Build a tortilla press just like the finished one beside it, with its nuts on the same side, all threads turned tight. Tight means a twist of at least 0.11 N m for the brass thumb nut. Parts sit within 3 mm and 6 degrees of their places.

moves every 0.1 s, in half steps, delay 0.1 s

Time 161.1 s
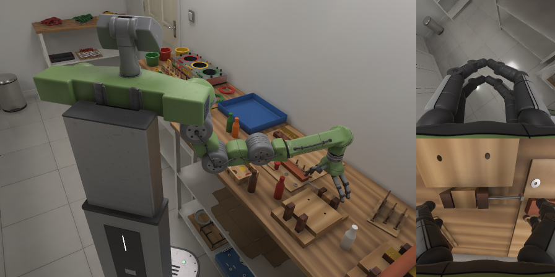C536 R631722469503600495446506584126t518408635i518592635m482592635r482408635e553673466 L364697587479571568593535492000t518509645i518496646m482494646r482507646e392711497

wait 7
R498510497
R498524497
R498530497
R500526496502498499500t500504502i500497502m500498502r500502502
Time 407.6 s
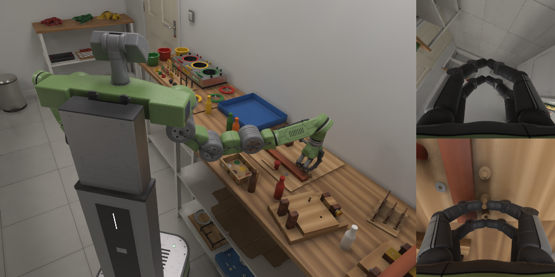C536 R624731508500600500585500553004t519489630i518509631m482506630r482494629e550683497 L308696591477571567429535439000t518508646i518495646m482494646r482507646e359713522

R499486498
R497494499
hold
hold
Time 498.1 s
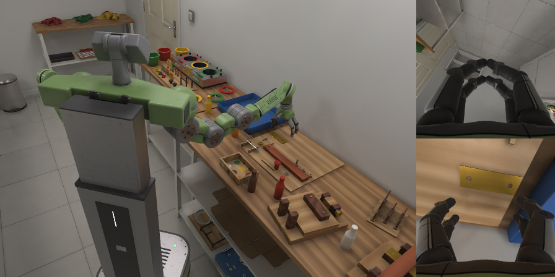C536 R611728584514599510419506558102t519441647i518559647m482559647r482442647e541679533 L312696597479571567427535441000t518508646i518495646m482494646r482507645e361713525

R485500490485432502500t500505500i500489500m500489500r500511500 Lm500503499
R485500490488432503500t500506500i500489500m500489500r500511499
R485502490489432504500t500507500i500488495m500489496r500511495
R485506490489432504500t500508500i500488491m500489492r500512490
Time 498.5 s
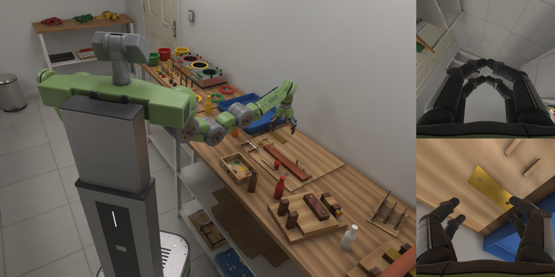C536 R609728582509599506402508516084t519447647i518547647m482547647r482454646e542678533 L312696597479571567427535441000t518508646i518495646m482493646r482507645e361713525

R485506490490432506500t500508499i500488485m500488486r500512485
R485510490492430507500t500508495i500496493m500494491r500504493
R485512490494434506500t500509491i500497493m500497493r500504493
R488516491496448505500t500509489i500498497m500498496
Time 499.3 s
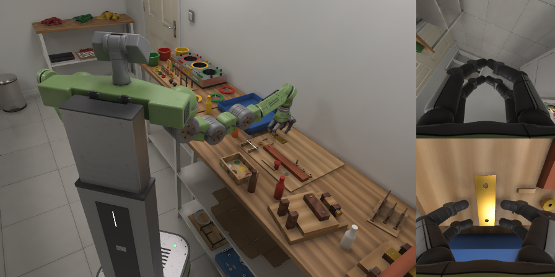C536 R604733580500600500416500445051t518465634i518532631m482532631r482468631e542680534 L312696597479571567427535441000t518508646i518495646m482493646r482507645e361713525

Rt500509499i500486495m500487495r500513495
R498498497500500500500t500500499i500501500m500501500r500499501
Rt500498498i500504501r500496502
hold
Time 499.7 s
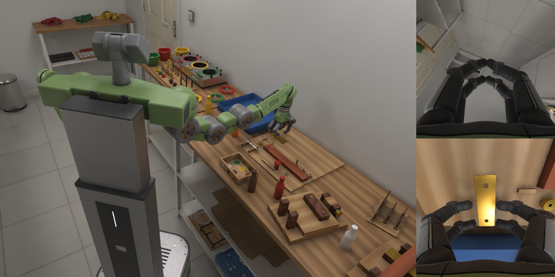C536 R604733579500600500416500445040t518470632i518526629m482527629r482473629e542680534 L312696597479571567427535441000t518508646i518495646m482493646r482507645e361713525

Lr500496499
Rr500499500
Ri500501500
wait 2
R496510500 Lm500504498
R494524501
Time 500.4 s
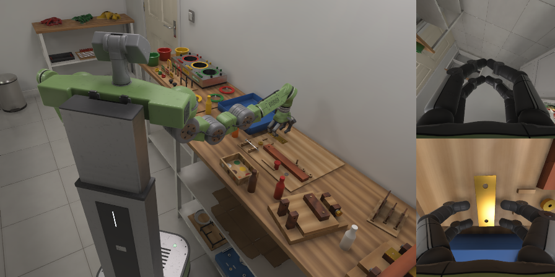C536 R604734580500600500416500445048t518468631i518532631m482532631r482468631e542681534 L312696597479571567427535441000t518508646i518495646m482493646r482506646e361713525

R495530499
R497526499
R499520498
R499512498500500500500
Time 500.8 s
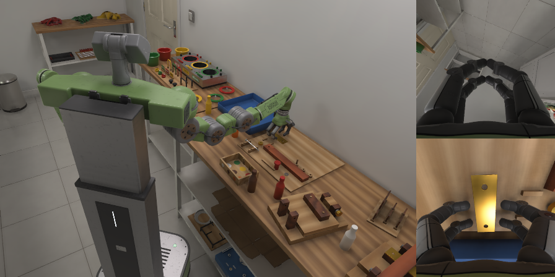C536 R604740580500600500416500445048t518468631i518532631m482532631r482468631e542684534 L312696597479571567427535441000t518508646i518495646m482493646r482506646e361713525

R498506497
hold
hold
Rt500504500i500495500m500495500r500505500
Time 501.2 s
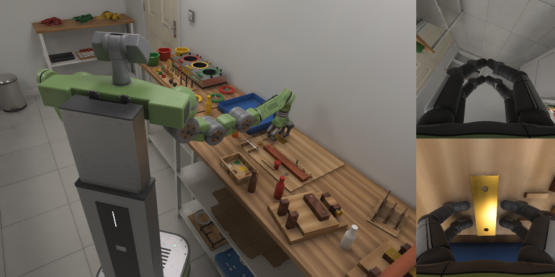C536 R604741580500600500416500445048t518468631i518532631m482532631r482468631e542684534 L311696596479571567427535441000t518508646i518495646m482493646r482506646e361713525

hold
Rt500504500i500495500m500495500r500505500
Rt500506500i500495500m500495500r500505500
Ri500495500m500495500r500505500
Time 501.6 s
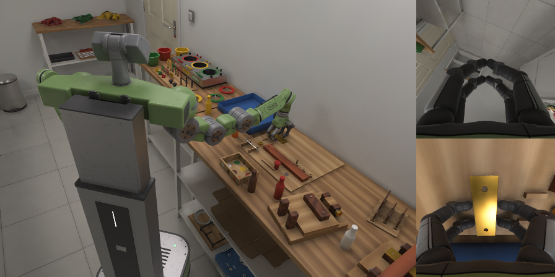C536 R604741580500600500416500445038t518473631i518527630m482527631r482473631e542684534 L311696597479571567427535441000t518508646i518495646m482493646r482506646e361713525

Rt500501500i500495500m500495500r500505500
Rt500500499i500496499m500496499r500504499
Rt500502498i500494498m500495498r500505498
Lm500503499
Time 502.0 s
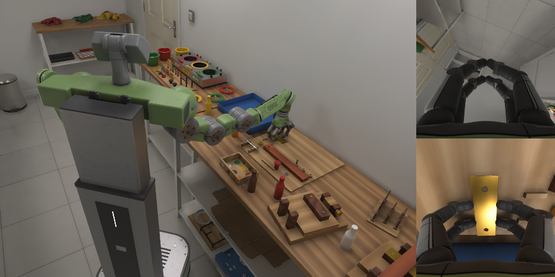C536 R604741580500600500416500445034t518474630i518524630m482525630r482475630e542684534 L311696596479571567427535441000t518508646i518495646m482493646r482506646e361713525

Rt500502499i500496498r500505498 Lr500497499
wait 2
R499478494 Lr500497498
R499456487
R503440461500502500500m500495498r500505498
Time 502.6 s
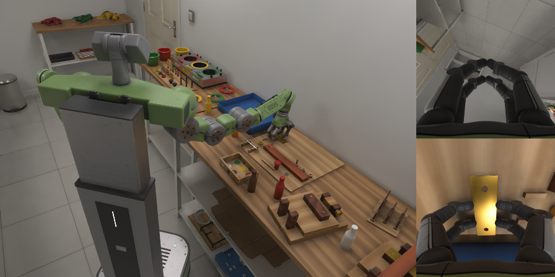C536 R604738579500600500416500445034t518474630i518524630m482524630r482475630e542683533 L312696597479571567427535441000t518508646i518495646m482493646r482506646e361713525

R502440433500504500500t500503499i500495498m500494498r500506497
R503448415500506500500i500494498r500507497
R505460406500506500500t500504499i500493498m500493497r500508497
R506468405t500505498i500492497m500492496r500509496
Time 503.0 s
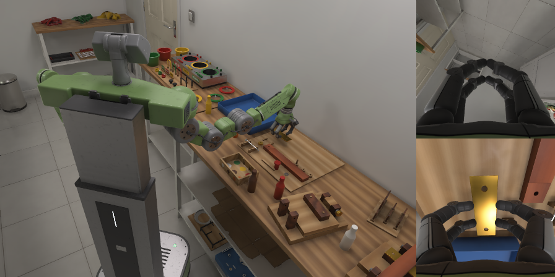C536 R605728565500600500415500448034t518474630i518524630m482524630r482475630e541683524 L311696596479571567427535441000t518508646i518495646m482493646r482506645e361713525

R506472405498504501500i500491496m500491496r500510496e493484449
R505476404498506501500t500506498i500490496m500490496
R505478404500506500500t500506497i500490495m500489495r500512495 Lm500504498
R504484402498506501500t500507497i500489495m500488495r500513494
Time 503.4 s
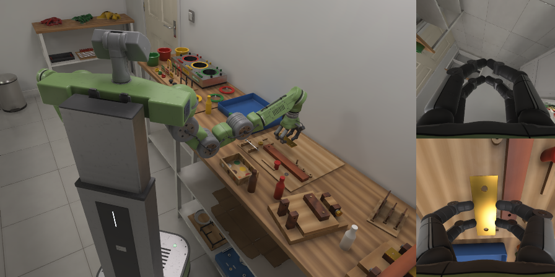C536 R607723545500600500413500451034t518474630i518524630m482524630r482475630e539682513 L312696597479571567427535441000t518508646i518495646m482493646r482506645e361712525

R506480401498506501500i500488495
R506484401498506501500t500508496i500487494m500487494r500514493
R507486403500506500500i500486493m500486493r500515493
R505486404500506500500
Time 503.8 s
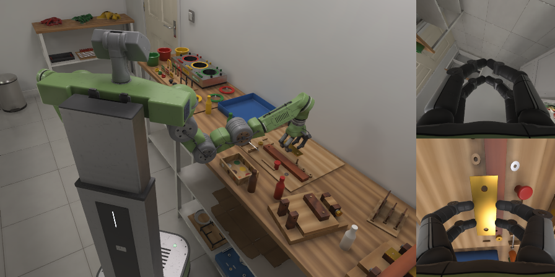C536 R608719524500600500411500455034t518474630i518524630m482524630r482475630e538681503 L312696596479571567427535441000t518508646i518495646m482494645r482507645e361712525

R505488404t500510496i500485493m500484493r500517492 Lm500503499
R504488402498504501500t500510495i500484492m500483492r500518491
R505490404498506501500
R505490404500506500500t500511495i500482491m500482491r500519490
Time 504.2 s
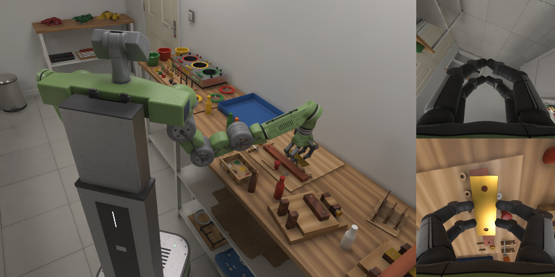C536 R610718504500600500409500458034t518474630i518524630m482524630r482475630e538680493 L312696596479571567427535441000t518508646i518495646m482494646r482507645e361712525

R505492404500506500500
R504494402500506500500t500512494i500481490m500480490r500521489
R506494401499506498500t500513494i500480490
R506496401499506498500i500479489m500479489r500522488
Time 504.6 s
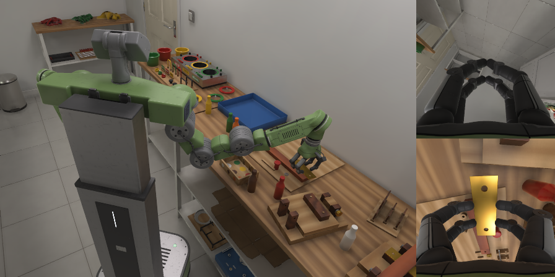C536 R612717483499600501407500462034t518474630i518524630m482524630r482475630e540680484 L312696596479571567427535441000t518508646i518495646m482494646r482507645e361712525

R505496404498506501500 Lr500496499
R504500405498506501500
R505502404499504498500
R505506406499504498500
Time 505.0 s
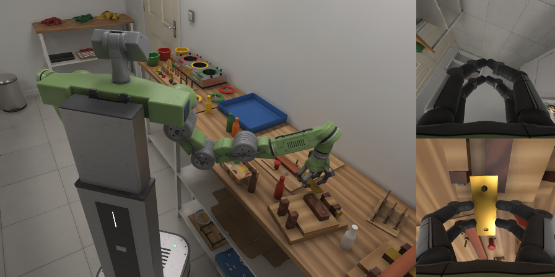C536 R613717462499600500406499466034t518474631i518524630m482524630r482475630e543679474 L312696596479571567427535441000t518508646i518495646m482493646r482506646e361712525

R503508415499506498500
R503514438
R501516462
R500510484
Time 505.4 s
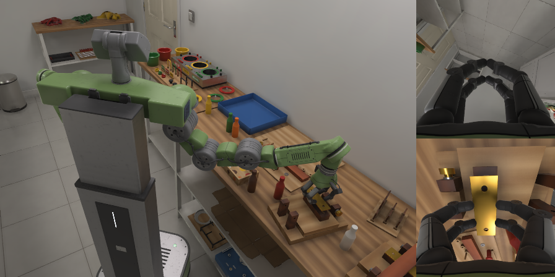C536 R615720446499600500405500469034t518474631i518524630m482524630r482475630e545681467 L312696596479571568427535441000t518508646i518495646m482493646r482506646e361712525

hold
hold
hold
hold
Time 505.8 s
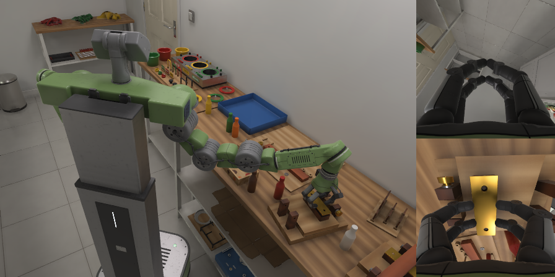C536 R615721445500600500405500469034t518474631i518524630m482524630r482475630e545682466 L312696596479571567427535441000t518508646i518495646m482493646r482506646e361712525

hold
R497498499
hold
R497498502
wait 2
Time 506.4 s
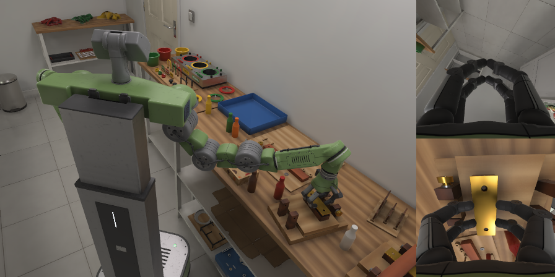C536 R615721445500600500405500469034t518474631i518524630m482524630r482475630e545682467 L312696596479571567427535441000t518508646i518495646m482493646r482506646e361712525

hold
R498504501500502500500
R498508501502504499500
R498508501
R498506501
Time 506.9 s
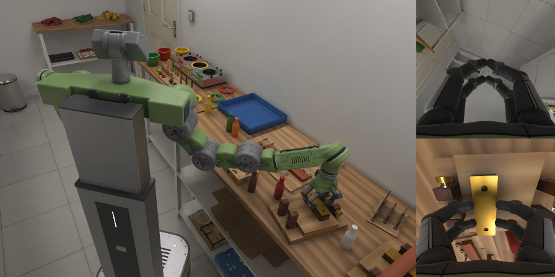C536 R615723445500600501404500471034t518474631i518524630m482524630r482475630e544683466 L312696596479571567427535441000t518508646i518495646m482493646r482506646e361712525

R498504501
R497504499
R497504499
hold
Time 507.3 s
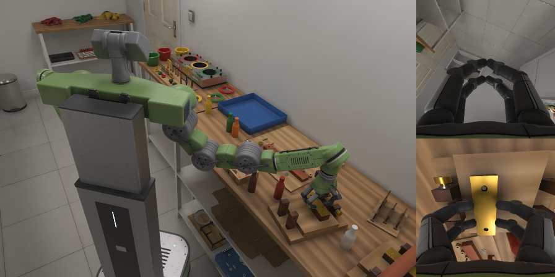C536 R615724445500600501404501471034t518474631i518524630m482524630r482475630e544684466 L312696596479571567427535441000t518508646i518495646m482493646r482506646e361712525

hold
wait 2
R498500501
R498502501t500511495i500483492m500483492r500518491
Rt500504499i500494498m500494498r500506498
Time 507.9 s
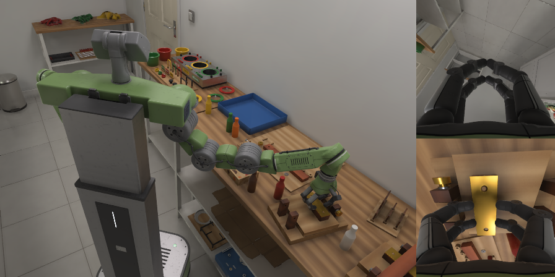C536 R615724445501600500404501471034t518474630i518524630m482524630r482475630e544685467 L312696596479571567427535441000t518508646i518495646m482493646r482506646e361712525

Rt500499500i500500501m500501500r500499500
Rt500498500i500501500
Rt500497500i500502500m500502500r500498500
Rt500497500i500503500m500503500r500497500
R497500499t500496500i500507500m500506500r500494500
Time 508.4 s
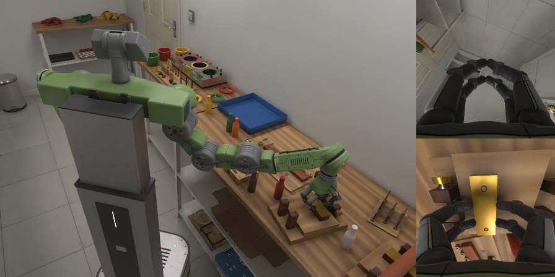C536 R615725446500600501404500471038t518472630i518526630m482526630r482473630e544685467 L312696596479571567427535441000t518508646i518495646m482493646r482506646e361712525

Ri500505500
Ri500504500r500497500
hold
hold
hold
